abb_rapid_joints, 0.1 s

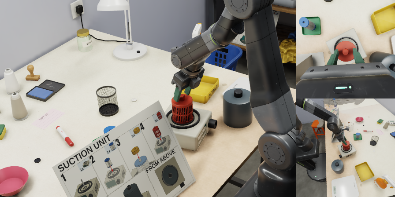R joints 8 26 104 0 30 0, 516 -128 182, 35 -5 -94, -14 -99 0, 46. Torso joints 421. Camera -373 1040 1157, 56 -62 -56, -78 -63 -8
MoveAbsJ [7.8,25.9,103.6,0.0,29.7,0.0], vmax, fine, tool0;
g_MoveTo 45.8;
Set_torso [420.8];

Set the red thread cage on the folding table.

MoveAbsJ [7.9,26.3,103.8,0.4,29.0,-0.3], vmax, fine, tool0;
